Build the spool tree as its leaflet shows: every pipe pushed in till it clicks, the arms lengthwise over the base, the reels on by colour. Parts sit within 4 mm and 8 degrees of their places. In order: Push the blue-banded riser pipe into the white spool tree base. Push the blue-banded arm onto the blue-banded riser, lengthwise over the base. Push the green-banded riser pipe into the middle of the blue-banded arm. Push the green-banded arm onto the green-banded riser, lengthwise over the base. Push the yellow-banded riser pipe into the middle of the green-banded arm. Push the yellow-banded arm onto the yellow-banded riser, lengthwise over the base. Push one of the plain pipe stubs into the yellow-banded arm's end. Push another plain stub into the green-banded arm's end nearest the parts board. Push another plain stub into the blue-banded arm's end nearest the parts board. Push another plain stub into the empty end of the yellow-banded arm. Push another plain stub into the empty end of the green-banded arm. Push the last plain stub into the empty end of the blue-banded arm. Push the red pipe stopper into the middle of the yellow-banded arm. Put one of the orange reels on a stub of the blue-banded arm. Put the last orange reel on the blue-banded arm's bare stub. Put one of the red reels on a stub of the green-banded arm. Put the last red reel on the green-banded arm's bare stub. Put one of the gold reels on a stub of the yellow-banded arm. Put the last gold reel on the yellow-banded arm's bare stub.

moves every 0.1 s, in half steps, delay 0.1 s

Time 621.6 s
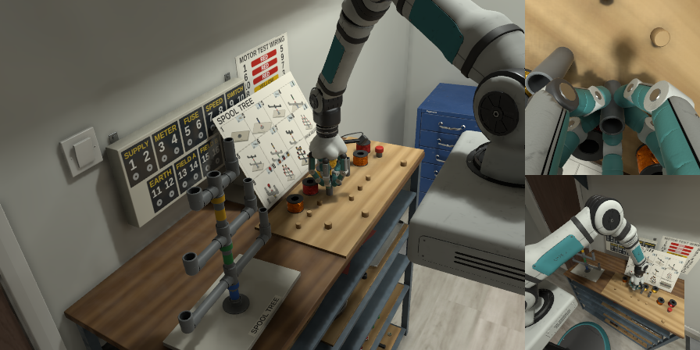C530 R531676541500600500422500437015t500485646i514495647m509512646r491513646l485495646e558532486

R501484499t500513493m490486490
R500468497
R499452496m491485489
R497442491l517507489
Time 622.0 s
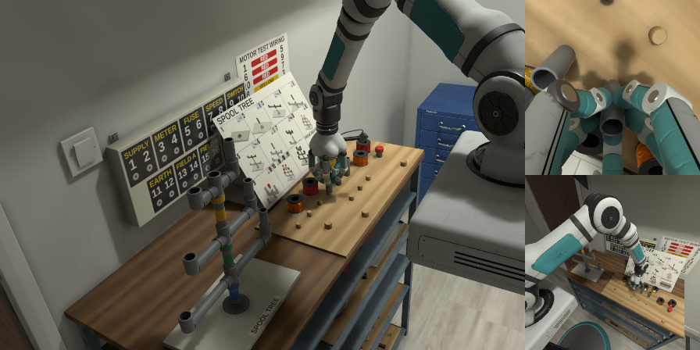C530 R531672541500600500422500438014t500486646i514495646m509512646r491513646l486495646e559528483

R492430471500502500500
R485422449
R479426429500504500500
R476434416t500514492i478508486m489483487r513481486l519507487
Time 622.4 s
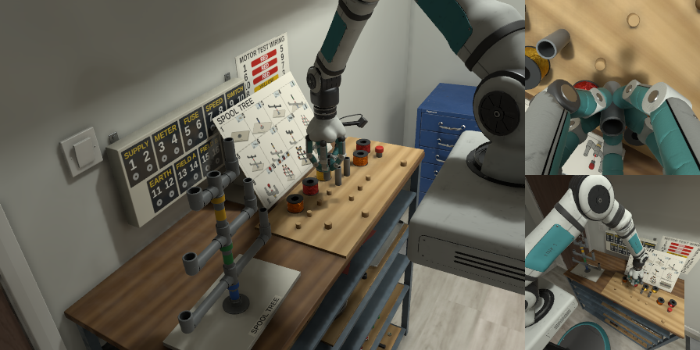C530 R528656533500600500421500439014t500486646i514495647m509512646r491513646l486495646e560514473

R473440413499504499500t500516490i476509483m487481485r514479484l522508485
R472442411499504499500t500518489i474509481m486479483r515477482l524509483
R473442410499504501500
R474440412499506501500t500517489
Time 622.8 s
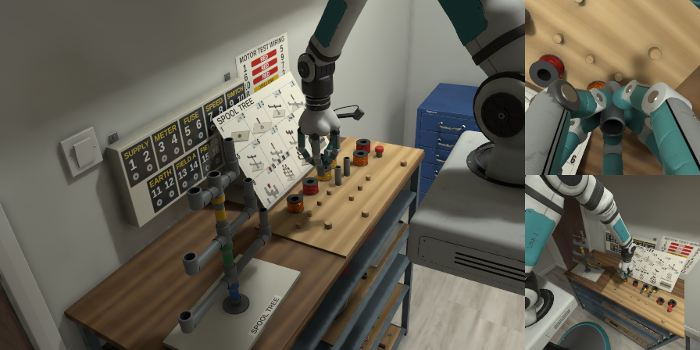C530 R521642511500600500419500441014t500486646i513495646m509512646r491513646l486495646e561502457

R474440412i475510482
R473442413497506500500
R473442413497506500500
R473442413500506500500
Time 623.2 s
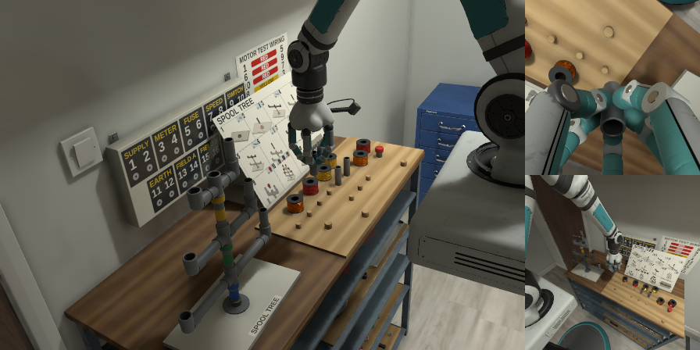C530 R516630495500600500417500445014t500486646i513495646m509512646r491513646l486495646e565493442

R473442413500506500500
R473440413497506500500
R473440413497506500500
R474442414499506501500
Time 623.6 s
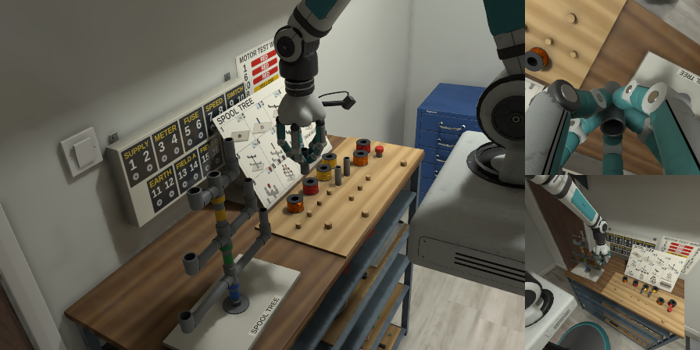C530 R510618475500600501414501449014t500486646i513495646m509512646r491513646l486495646e573487428

R474442414499504501500
R473440413497504500500
R470442413497506500500
R464442415497506500500m487478483
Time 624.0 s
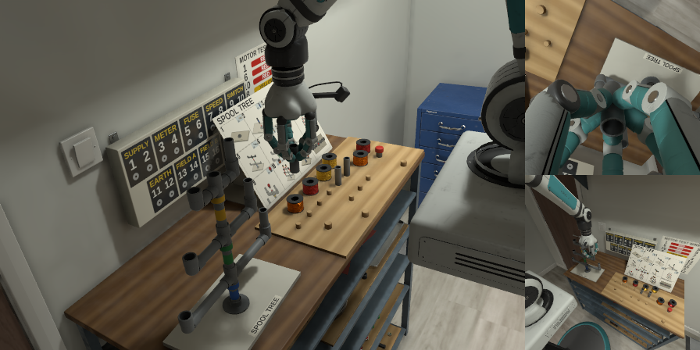C530 R503605455500600500412500452014t500486646i513496646m509512646r491513646l486495646e581485420

R451446422497506500500
R438452429499504501500
R425458438499504501500i475510482l523510484
R415462445497504500500
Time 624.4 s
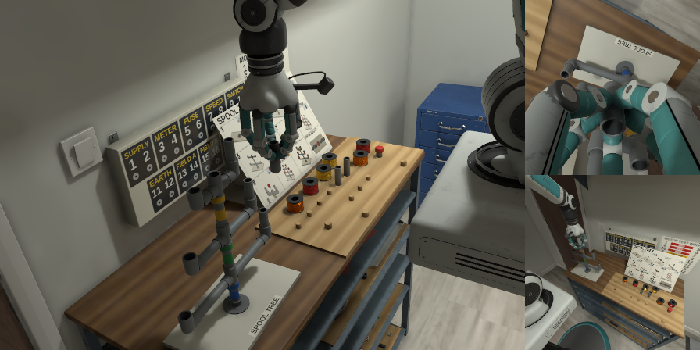C530 R492594438500600501410500456014t500486646i513495646m509512646r491513646l486495646e579485418

R408468455497504500500
R406474462499504501500
R412478468
R422482475499502501500
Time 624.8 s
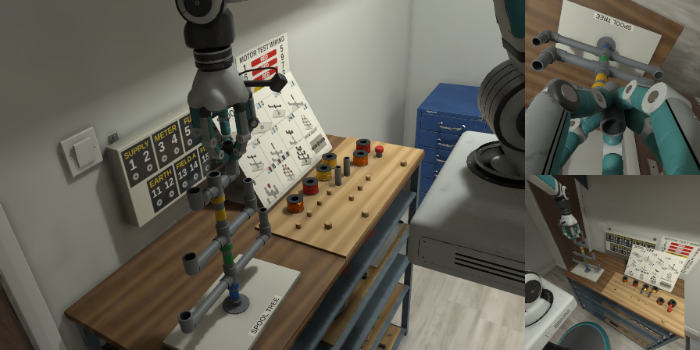C530 R471588428501600500409501458014t500486646i513495646m509512646r491513646l486495646e564489418

R443488483
R463492490
R486494497
hold
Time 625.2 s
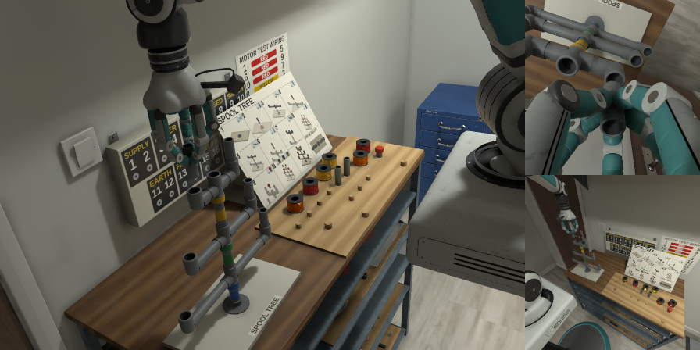C530 R459585425501600499409500459014t500486646i513495646m509512646r491513646l486495646e556492418

R503496500
hold
R503500500i475511482m488478483r515476482l523510483
R506510500
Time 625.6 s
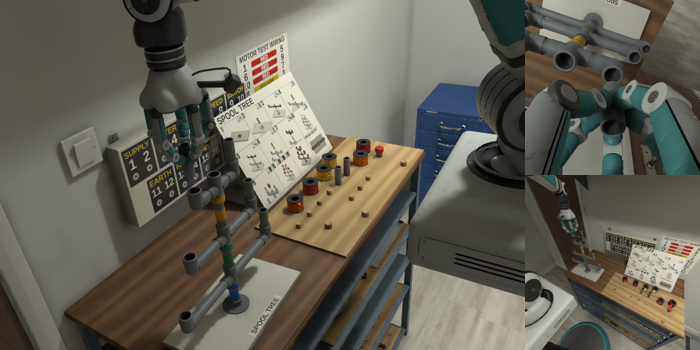C530 R459585425500600499409500459014t500486646i513496646m509512646r491513646l486495646e556492418

R507522499500502503500
R507528499
R504526499
R503522500
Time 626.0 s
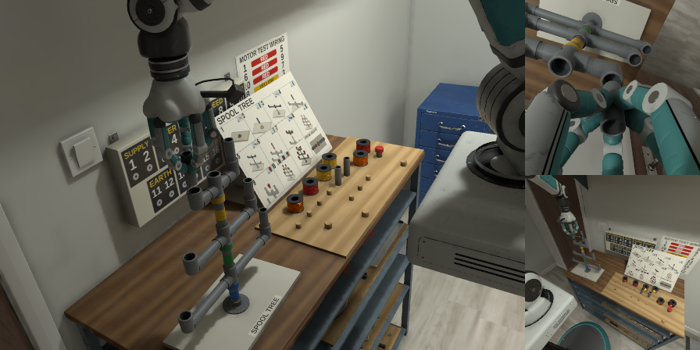C530 R459591424499600499408499460014t500486646i514496646m509512646r491513647l486495646e555492418

R503516500
R504506502
R504500502
hold
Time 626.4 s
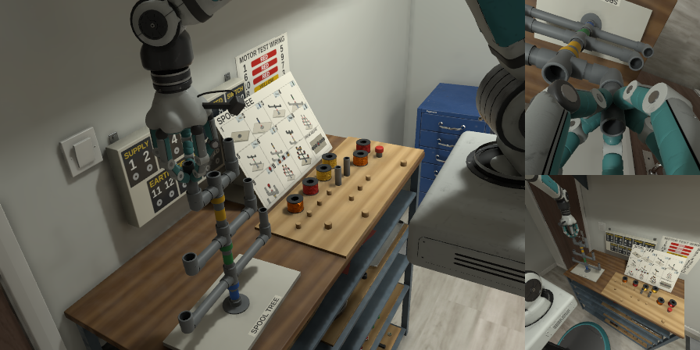C530 R459594424499600499408499460014t500486646i514496646m509512646r491513647l486495646e555493418

hold
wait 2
R506498503
hold
hold
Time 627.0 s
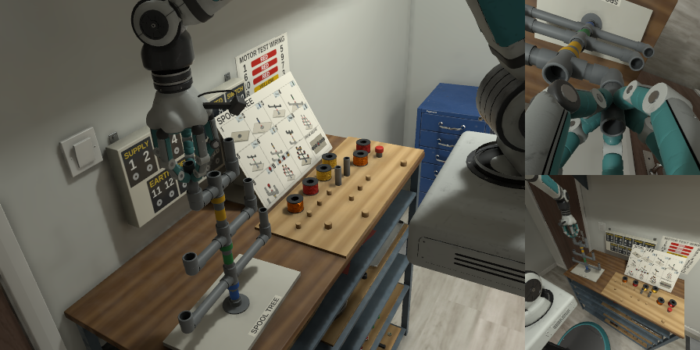C530 R460594425499600499408499460014t500486646i514496646m509512646r491513647l486496646e555493418

hold
R504510502
R504522502
R504526502
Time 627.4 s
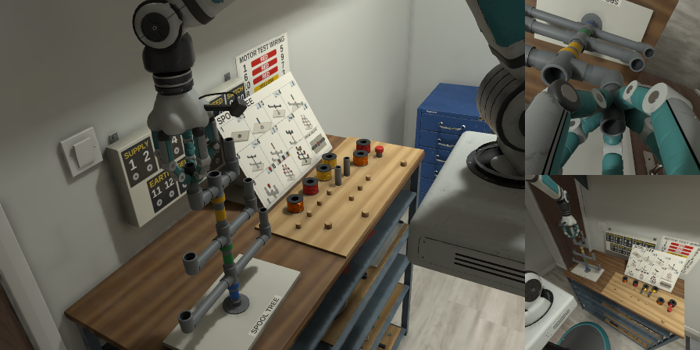C530 R460596425499600499408499460014t500486646i514496646m509512646r491513647l486496646e554493418

R503522500
R506522500
R506518503i474508481m485479483r516477481l524507483
R507510504
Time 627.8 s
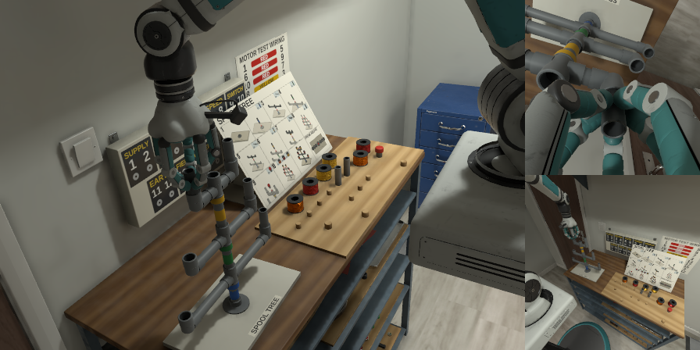C530 R459597424498600499408498460014t500487645i514496646m509513646r492513647l486496645e553493418

R507502504
R506494503
R506488503
R504488502
